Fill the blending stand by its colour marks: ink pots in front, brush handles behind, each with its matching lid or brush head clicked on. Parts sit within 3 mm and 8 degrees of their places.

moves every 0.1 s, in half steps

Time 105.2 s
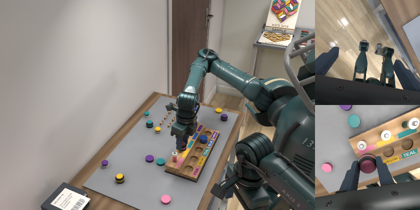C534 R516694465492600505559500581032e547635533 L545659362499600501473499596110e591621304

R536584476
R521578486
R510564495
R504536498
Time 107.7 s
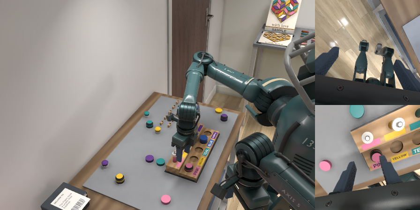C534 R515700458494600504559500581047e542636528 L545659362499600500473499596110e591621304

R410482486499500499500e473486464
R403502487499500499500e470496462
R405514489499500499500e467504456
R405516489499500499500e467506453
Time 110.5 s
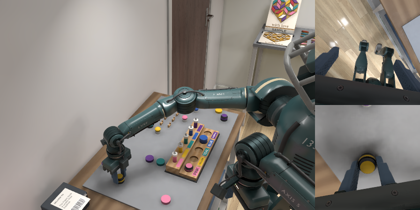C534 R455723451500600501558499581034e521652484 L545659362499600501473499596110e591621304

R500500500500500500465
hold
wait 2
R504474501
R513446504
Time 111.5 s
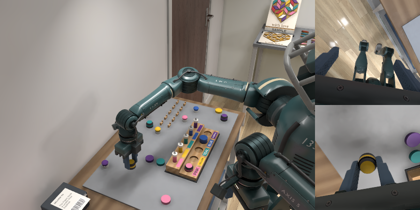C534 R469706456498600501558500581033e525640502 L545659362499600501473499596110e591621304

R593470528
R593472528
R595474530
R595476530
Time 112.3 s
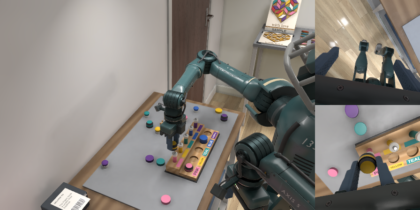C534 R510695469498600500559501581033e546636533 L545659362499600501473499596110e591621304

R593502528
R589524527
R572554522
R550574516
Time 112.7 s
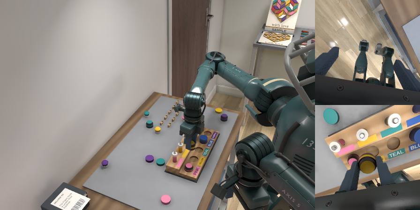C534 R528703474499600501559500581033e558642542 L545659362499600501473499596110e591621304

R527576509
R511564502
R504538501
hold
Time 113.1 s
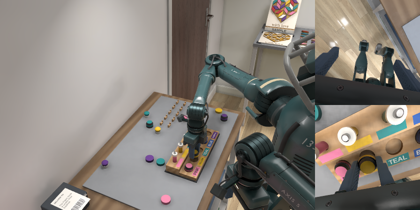C534 R530714475499600501559500581033e559646543 L545659362499600501473499596110e591621304

hold
hold
hold
R499510499
R499522499e494498497
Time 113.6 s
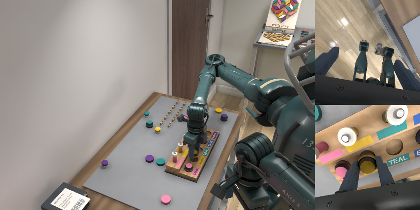C534 R530715475499600501559500581033e559646543 L545659362499600501473499596110e591621304

R500524500e494498497
R500518500e496498496
R501514501
R500508500500500500514
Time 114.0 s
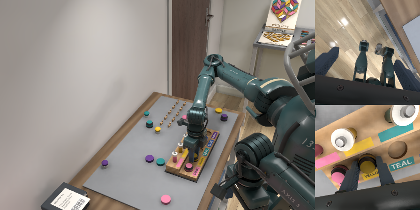C534 R530719475499600501558500581033e558645542 L545659362499600501473499596110e591621304

R500504500
hold
hold
hold
hold
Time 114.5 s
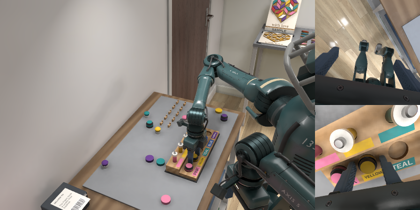C534 R530720475499600501558500581047e558646542 L545659362499600501473499596110e591621304

R499474499
R495448493500500500503
R482444470
R465456444
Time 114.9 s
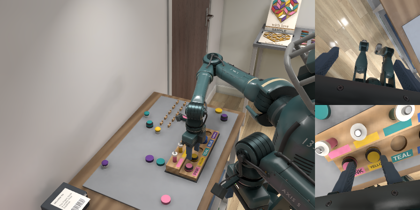C534 R527710470499600501559500581050e556643541 L545658362499600500473499596110e591621304

R453476427
R450494422
R450506419
R448512420
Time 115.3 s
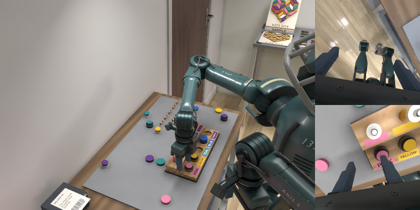C534 R516709452499600501558500581050e539638525 L545659362499600500473499596110e591621304

R448514420e444492419
R448514420e451494417
R450516419
R451518423
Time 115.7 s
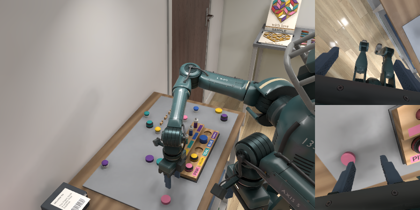C534 R505712434499600501558500581050e527638506 L545659362499600500473499596110e591621304

R457522437
R470522453
R483514474
hold
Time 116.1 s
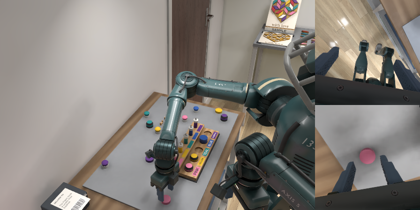C534 R499716425499600501558500581050e523641494 L545659362499600500473499596110e591621304

hold
hold
hold
hold
R499524501
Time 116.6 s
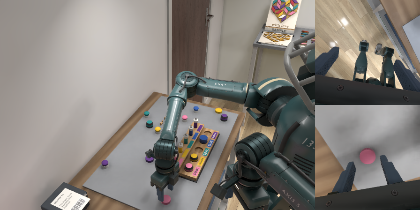C534 R499716425499600500558500581050e523641494 L545659362499600501473499596110e591621304

R499544501
R500542500
R501528499
R500514500
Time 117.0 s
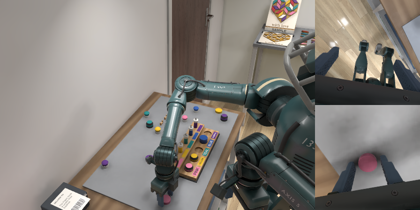C534 R499724426499600500558500581050e522645493 L545659362499600501473499596110e591621304

hold
hold
R500498500500500500460
R500500500500500500460
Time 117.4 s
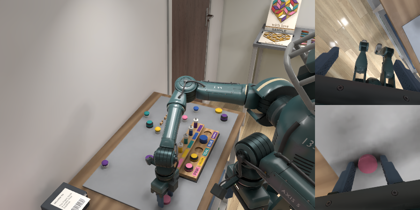C534 R499725426499600501558500581047e522645493 L545659362499600501473499596110e591621304

R500500500500500500460
R500502500500500500462
hold
hold
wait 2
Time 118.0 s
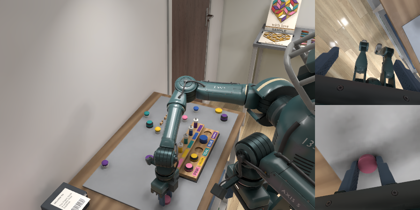C534 R499725426499600500558500581035e522645493 L545659362499600501473499596110e591621304

R509478511
R518456525
R533450549
R549458571e530468576
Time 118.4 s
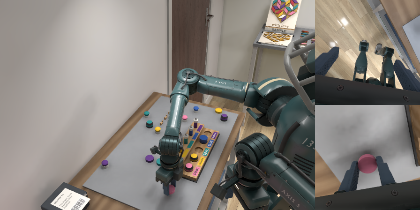C534 R505716434498600500558501581035e525641501 L545659362499600501473499596110e591621304

R555464580
R556466581
R558474582
R558482582
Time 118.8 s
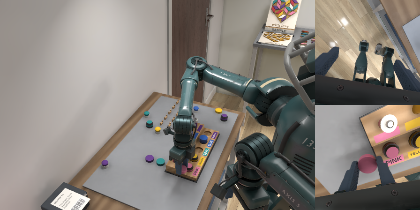C534 R516710449498600500558501581035e535638520 L545659362499600501473499596110e591621304

R548500569
R536516549
R518516525
hold
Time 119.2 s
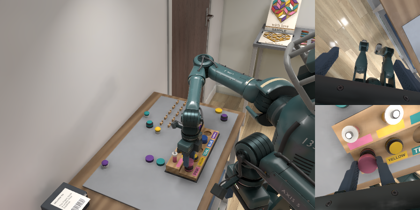C534 R523711461499600500558500581035e544640531 L545659362499600501473499596110e591621304

R501502501
hold
R500502500
R500510500
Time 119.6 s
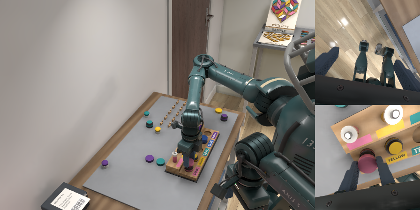C534 R523712461499600501558500581035e544640531 L545659362499600501473499596110e591620304

R500520500
R499524501
R500524500
R500522500
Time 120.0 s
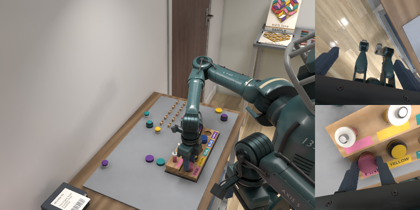C534 R524717461499600501558500581035e543642531 L545659362499600500473499596110e591620304

R500518503
R500524503
R502530504
R502532504
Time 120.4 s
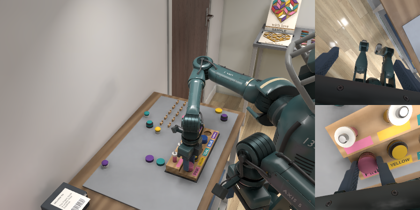C534 R523717461498600500558501581035e543642531 L546658362499600501473499596110e591620304

hold
hold
hold
R500516503e497496497
R500504500
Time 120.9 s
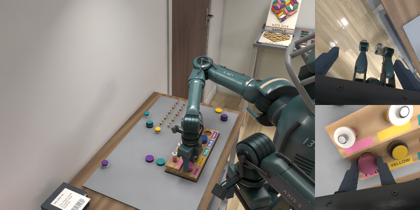C534 R523717461498600500558501581035e543642531 L545659362499600501473499596110e591621304

R500496500
R500490500
R500490500
hold
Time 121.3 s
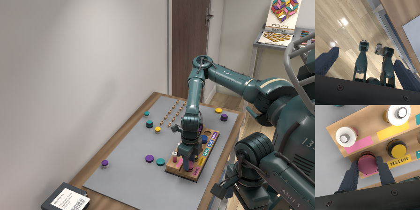C534 R523716461499600501558500581035e543641531 L545658362499600501473499596110e591621304

hold
hold
R500504500
R500510500500500500513
hold
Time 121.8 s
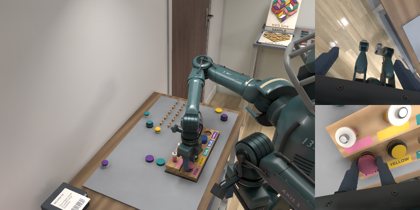C534 R523717461499600501558500581035e543642531 L545658362499600500473499596110e591621304

hold
hold
hold
hold
R500484500
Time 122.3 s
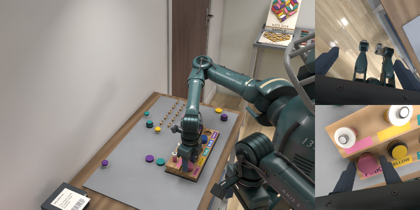C534 R523717461499600501558500581048e543642530 L545659362499600501473499596110e591621304

R500468500
R500476500
R501492499
hold
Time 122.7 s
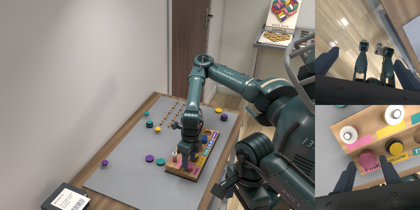C534 R523713461499600501558500581048e544640531 L545659362499600501473499596110e591621304

hold
R500502500500500500465
hold
hold
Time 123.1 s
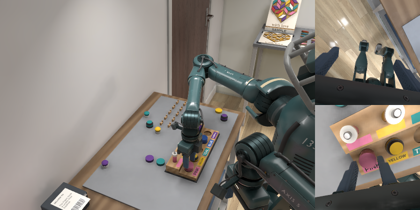C534 R524713461499600501558500581034e544640531 L545659362499600501473499596110e591621304

hold
hold
hold
hold
hold
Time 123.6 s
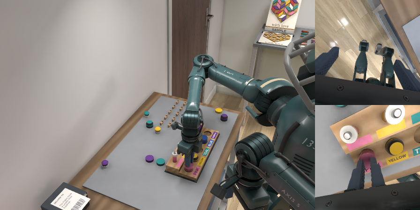C534 R524713461499600501558500581013e544640531 L545659362499600501473499596110e591621304

R500506500
R500514500
R500522503
R502526504
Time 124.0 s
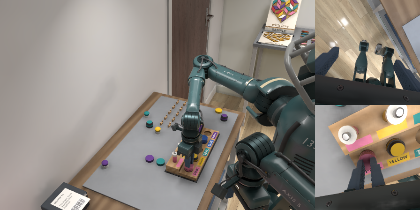C534 R524714461498600500558501581013e544641531 L545658362499600501473499596110e591620304

R503536506
R502542507
R502544507
R502542507
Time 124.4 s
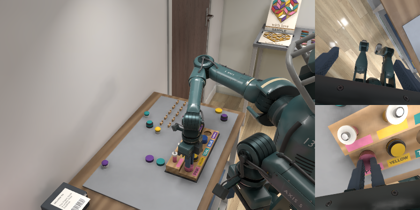C534 R524715461497600500558502581013e544641531 L546658362499600501473499596110e591620304

hold
hold
R502512504
R499480501
R489440498501494501500e501472496
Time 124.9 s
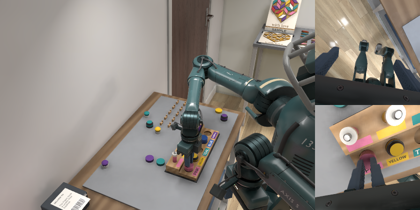C534 R523711461499600501558500582013e544641531 L545659362500600501473499596110e591621304

R476410494503490506528
R450418498505486507500
R422444505505484507500
R404476510505484507500
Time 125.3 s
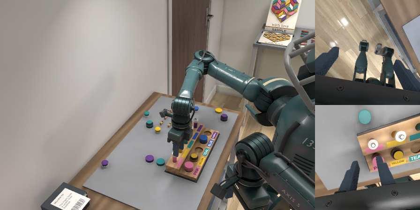C534 R510696461494600503549500587039e543635529 L545658362499600500473499596110e591620304

R399500513505484507500
R397514515503484508500e479500475
R394520515503484508500e477496471
R394522515505484510500
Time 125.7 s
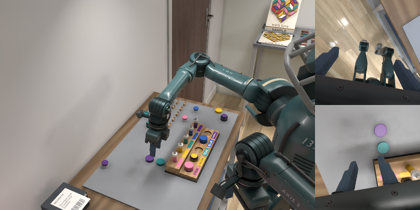C534 R490698464489599505539499592041e538634523 L545659362499600500473499596110e591621304

R397522515503484511500
R396524516502484510500
R396524516502484510500
R396522513502486510500
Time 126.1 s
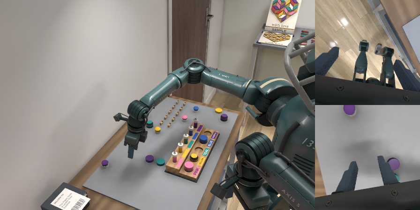C534 R465703468482598506526499597041e532637515 L545658362499600500473499596110e591621304

R396522513502486510500
R396524513503484511500
R399528513503484511500
R415530510502486510500
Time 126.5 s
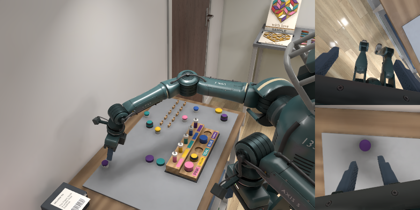C534 R443709471475597505515499599041e525643501 L545659362499600500473499596110e591621304

R435528509500488508500
R463518504500492506500
hold
hold
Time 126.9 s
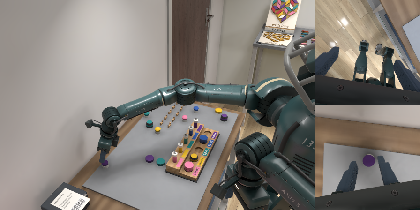C534 R437712471473596504510499599041e522648493 L545659362499600500473499596110e591621304

R499500501
hold
hold
R500520500
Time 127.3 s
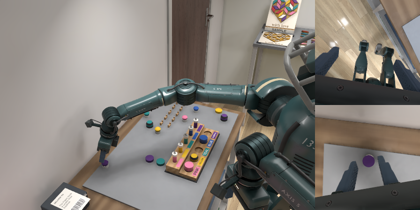C534 R436712471472596504510499599041e522648493 L545659362499600501473499596110e591621304

R500538500
R500542500
R500536500
R500532500
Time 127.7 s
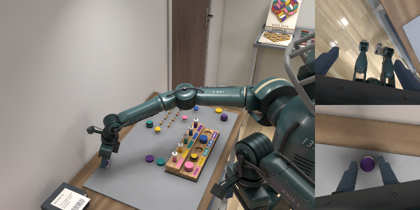C534 R436721472473596504510499599041e522653491 L545659362499600501473499596110e591621304

R499524499
R501514499
hold
hold
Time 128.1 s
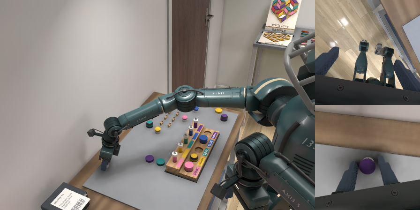C534 R437724471472596504510499599041e522654490 L545659362499600501473499596110e591621304

R499500501500500500460
hold
hold
hold
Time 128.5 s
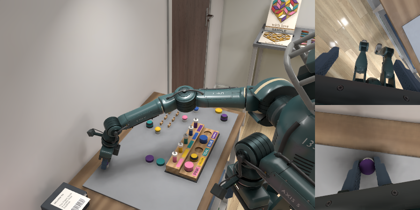C534 R436724472472596504510499599027e522655490 L545659362499600501473499596110e591621304

hold
hold
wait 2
R512478505
R528458514
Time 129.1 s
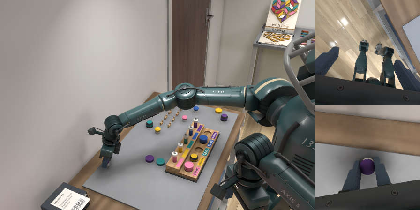C534 R438720472472596504510498599025e522653493 L545659362499600501473499596110e591621304

R555458529e525450591 Le501500499
R577470540
R588476546
R591478545
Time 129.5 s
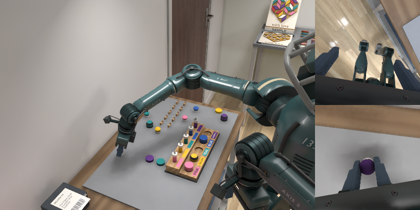C534 R452714480471596504510499599025e531644515 L545659362499600501473499596110e591621304

R591480545
R593480547
R591480548
R591482548
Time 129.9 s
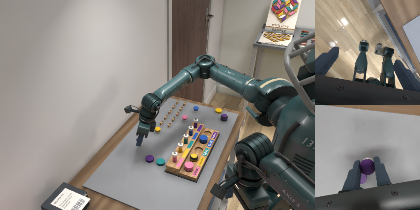C534 R475709492471596504510499599025e546642534 L545659362499600501473499596110e591621304

R590482547
R590480547
R591480548
R591480548
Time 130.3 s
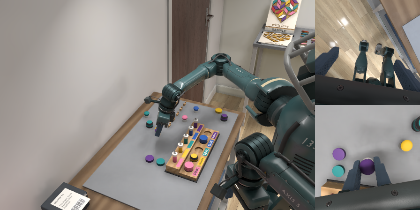C534 R492705501471596504510499599025e566646547 L545659362499600501473499596110e591621304

R591480548
R590480550e606540526
R590480550e608546518
R591480548e608548506
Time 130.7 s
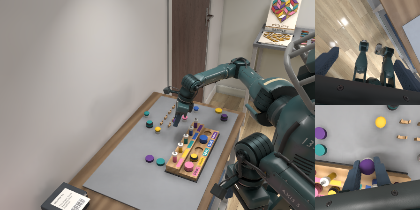C534 R515700513471596504511499599025e590655553 L545659362499600501473499596110e591621304

R591482548e609544496
R589484548e607540487
R580494543e597532480
R564502534e584526479
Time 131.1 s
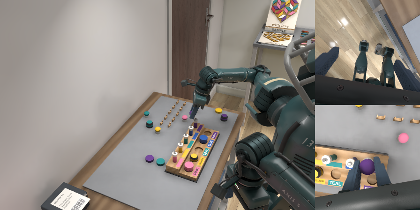C534 R534697522472596504511499599025e613664550 L545659362499600501473499596110e591621304

R538504521
hold
R500500503
hold
